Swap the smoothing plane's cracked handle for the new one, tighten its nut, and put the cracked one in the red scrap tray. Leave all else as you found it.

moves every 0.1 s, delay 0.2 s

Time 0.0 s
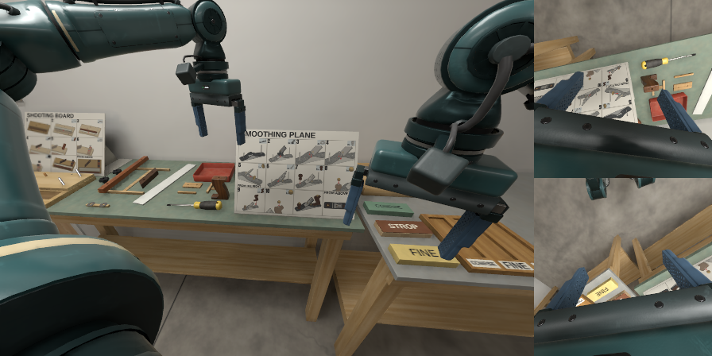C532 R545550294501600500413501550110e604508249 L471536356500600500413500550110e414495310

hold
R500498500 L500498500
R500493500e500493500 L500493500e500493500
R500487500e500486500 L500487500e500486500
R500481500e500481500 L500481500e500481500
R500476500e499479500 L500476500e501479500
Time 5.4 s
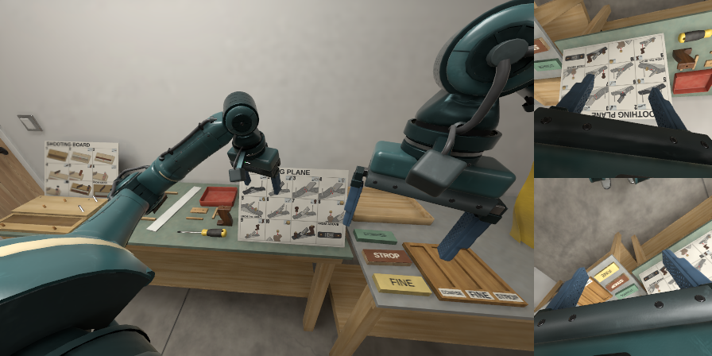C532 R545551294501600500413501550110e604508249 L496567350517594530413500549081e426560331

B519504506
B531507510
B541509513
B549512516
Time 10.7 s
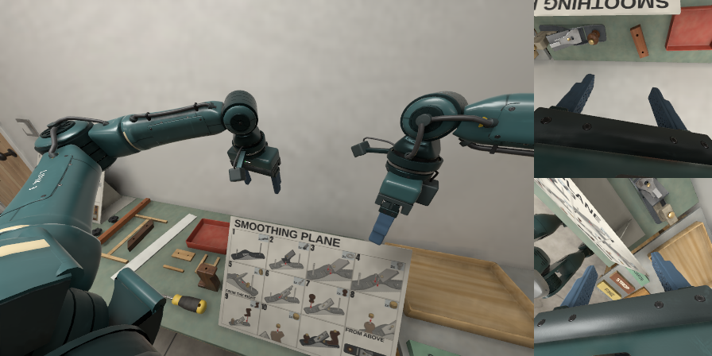C532 R559569315500600499579501561081e600507253 L496567350517594530413500549081e414530327

R511521518501555500494e491501509
R511521517501554500500e491501509
R511521517500554500495e490504511 L500500500
R510523517500554500500
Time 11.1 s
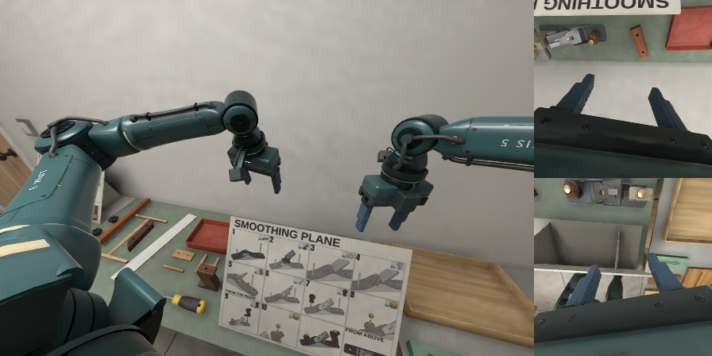C532 R564579323500600500599500484070e596509258 L496567350517594530413500549081e414530327

R510524517500554500495
R510523517500554500500
R510523516500554499494
R510524516500554499500e493517511
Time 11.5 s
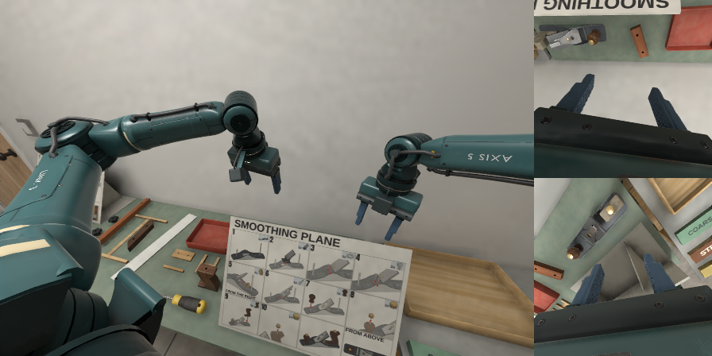C532 R569589331499600499555500417060e591513263 L496567350516594530413500549081e414530327

R510524516500554500495e496522511
R510523516501553500500e498526511
R510523515500552500497e495524510
R508520513500545500500e492519509
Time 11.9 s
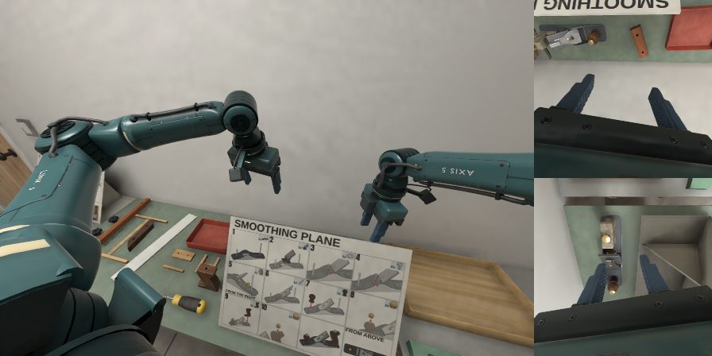C532 R573599338500600500477500403049e589522268 L496567350517594530413500549081e414530327

R506515511500536499500
R504511507500526500500
R503507504501516500500
R502503502501507500500
